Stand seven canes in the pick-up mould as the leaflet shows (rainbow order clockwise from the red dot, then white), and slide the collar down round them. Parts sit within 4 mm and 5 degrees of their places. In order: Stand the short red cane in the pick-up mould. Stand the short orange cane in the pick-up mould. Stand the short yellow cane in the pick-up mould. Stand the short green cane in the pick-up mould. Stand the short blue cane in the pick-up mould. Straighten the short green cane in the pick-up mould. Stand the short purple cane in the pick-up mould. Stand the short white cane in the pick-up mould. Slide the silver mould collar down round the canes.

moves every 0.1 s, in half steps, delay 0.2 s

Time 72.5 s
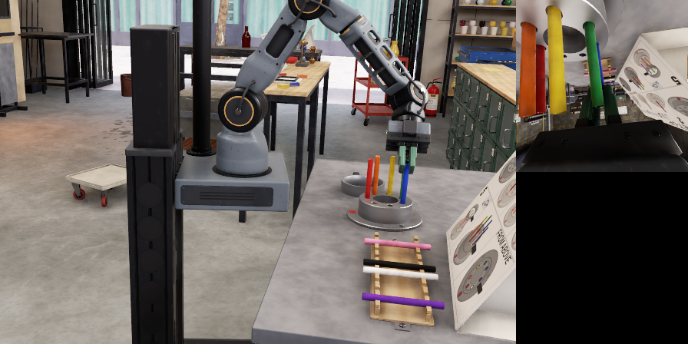C517 R585593566488570430599500483010e528502612

hold
hold
hold
R500482500
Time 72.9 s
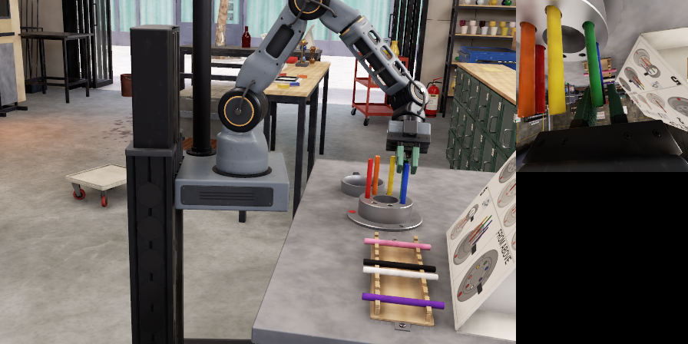C517 R585593566488570430599500483020e528502612

R498460499
R491446480503504495500
R482446456509510489500
R477462441513516482500
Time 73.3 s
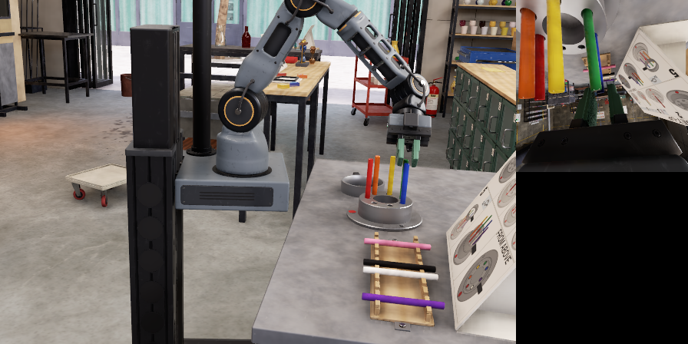C517 R584587565488571430598499483020e526501613

R476480436516520477500
R478496437517522475500
R477502439517522475500
R478506440517522475500
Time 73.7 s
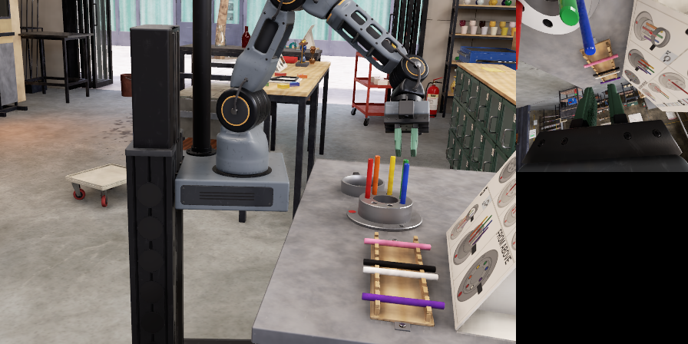C517 R579580553491579440594488470020e517497610

R477510441518522474500
R478514440518522474500
R478514440517522475500
R478514440517522475500
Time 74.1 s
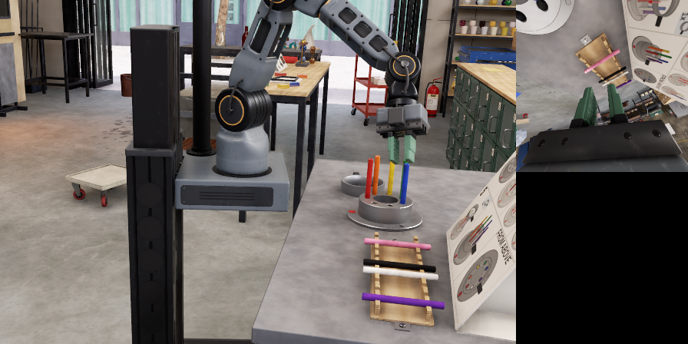C517 R574582540498588453584476452020e514497604

R478516440517522475500
R478516440516522474500
R479518443517522475500
R479518443517522475500
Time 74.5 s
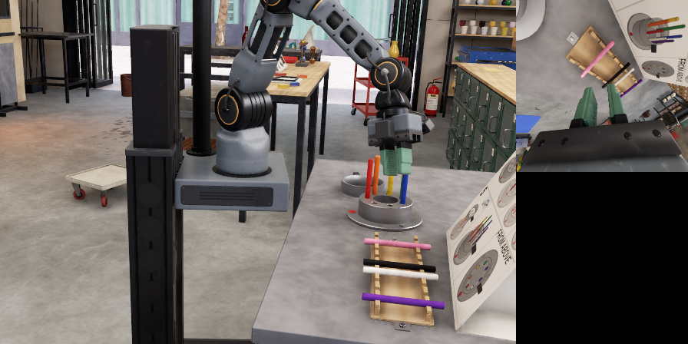C517 R570586526508593464569469435020e513499597

R478520440517522475500
R479520443517522475500
R479520443517522475500
R479520443517522475500
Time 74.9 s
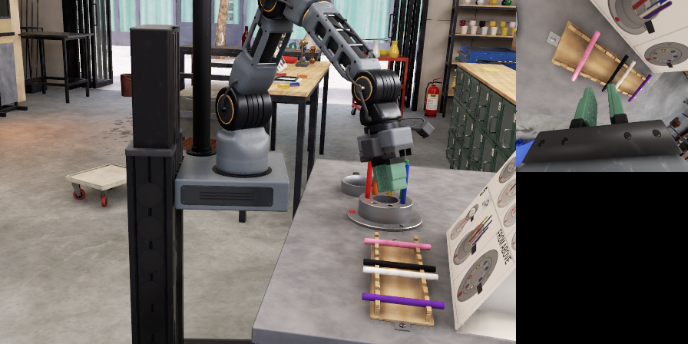C517 R565590513521594475551467420020e513502588

R480522441516522474500
R480522441517522473500
R481522444517522475500
R480522441517522475500
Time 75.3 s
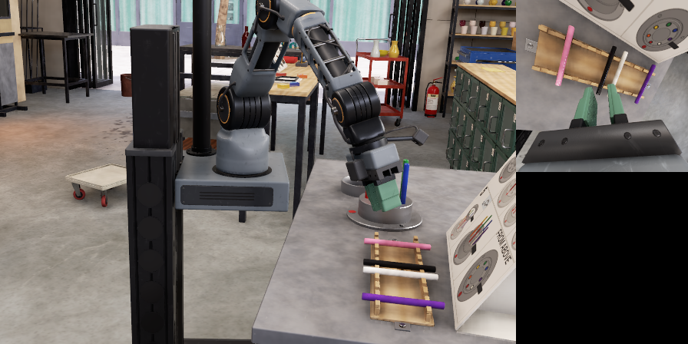C517 R561594500536592482530470409020e511507577

R480524441518522474500
R481524444517522475500
R481524444517522475500
R482524442517522475500
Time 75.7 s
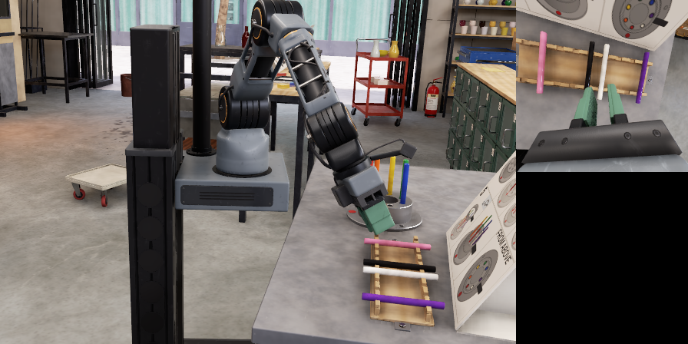C517 R556599488551585488510480403020e508516566

R480524441516522474500
R479528438515522476500
R479532435514518481500
R479534443509512485500
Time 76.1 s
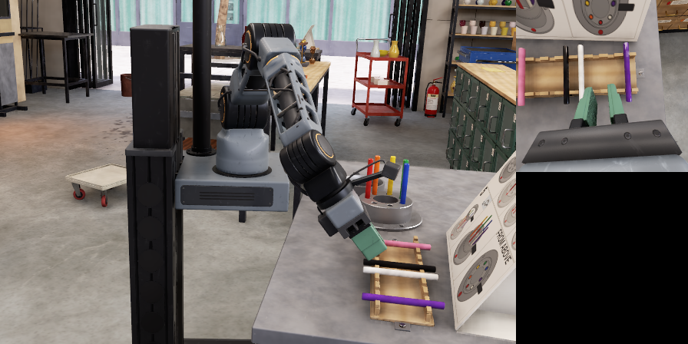C517 R552604475564576489491493401020e505527555

R483532455504506493500
R490520475
hold
hold
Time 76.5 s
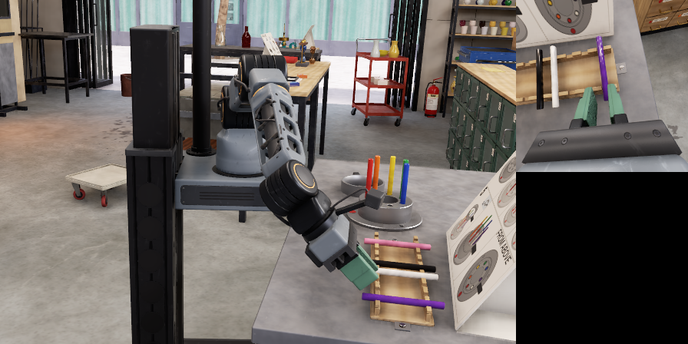C517 R548611463569571488483500401020e502543547

hold
hold
R503510499
R506522499
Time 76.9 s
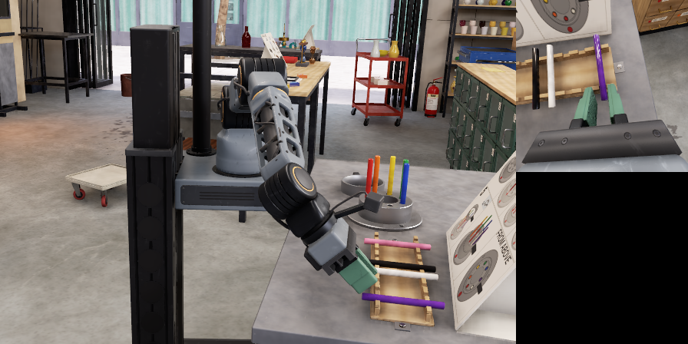C517 R548611463569571488483500401020e501544546

R506528499
R503524499
R502520501
R502516501
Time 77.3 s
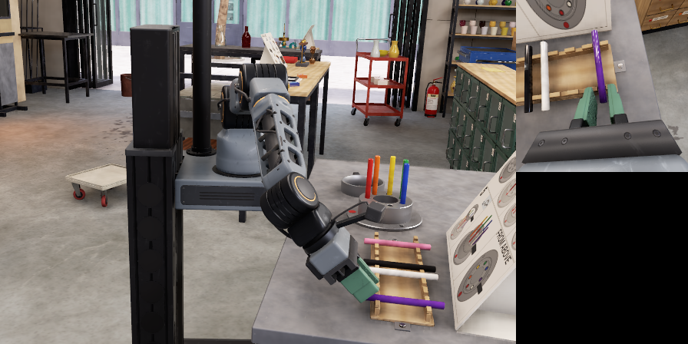C517 R549616463569571488483500401020e502547545

R500510500
hold
hold
R500500500500502500479
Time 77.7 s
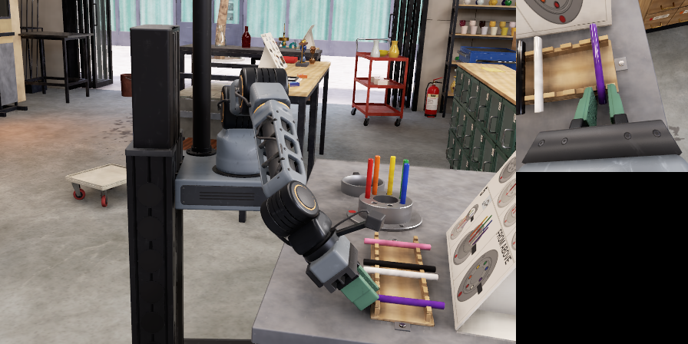C517 R549619463569571488483500401020e502549545

hold
hold
hold
hold
hold
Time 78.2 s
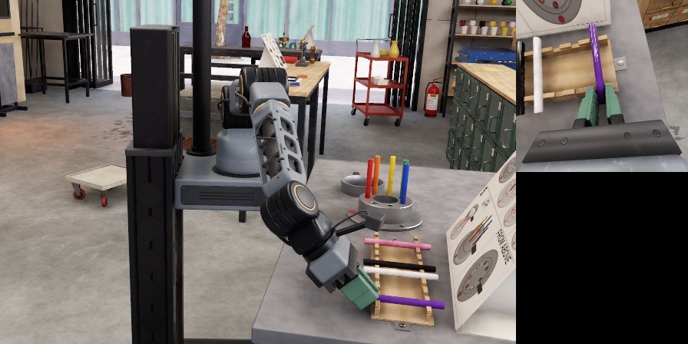C517 R549619462569571487482500402011e502549545

R500496500
R502480501
R502462504500498500500
R503444514498496503500
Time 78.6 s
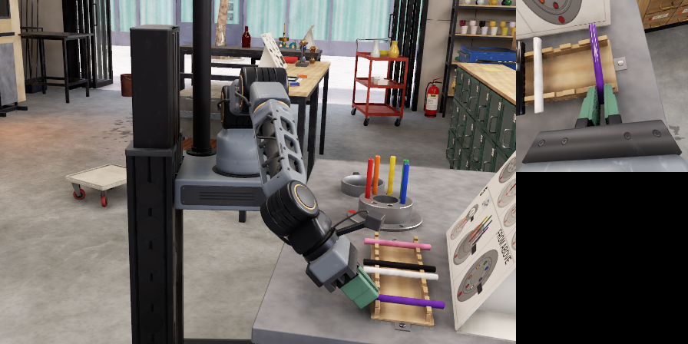C517 R549618462569571487482500402010e502549545

R506434525498496511500
R511432540496492521500
R514440551496490530500
R514450558494488534500
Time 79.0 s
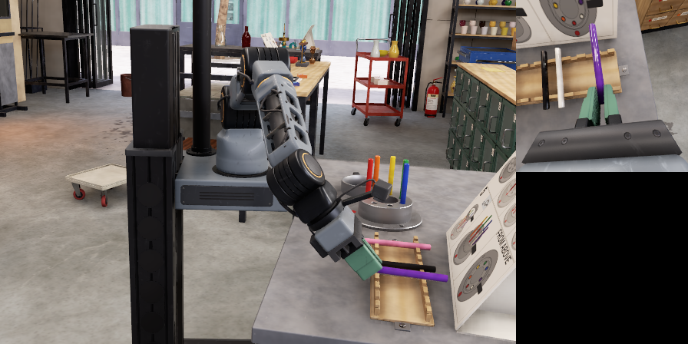C517 R550606467565575488485498401010e503539548

R515456563492486535500
R517464564495488535500
R519468568495488535500
R518472570494488536500
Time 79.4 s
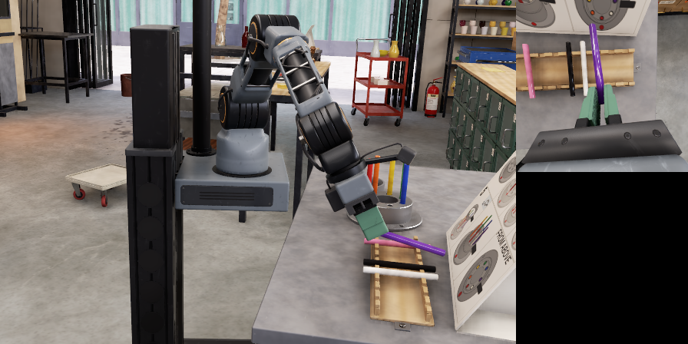C517 R552596478549587489494491401010e507523559

R518474570494488536500
R520478571495488535500
R520480571495488535500
R519482573494486534500
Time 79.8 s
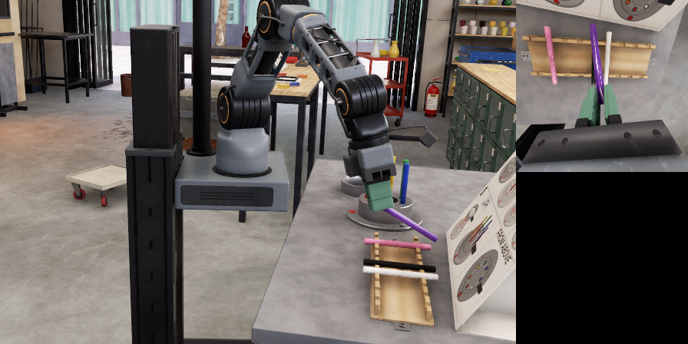C517 R557590495522597488507486401010e512513571

R519484573494486534500
R519484573495488535500
R520486571495488535500
R522486572494488536500
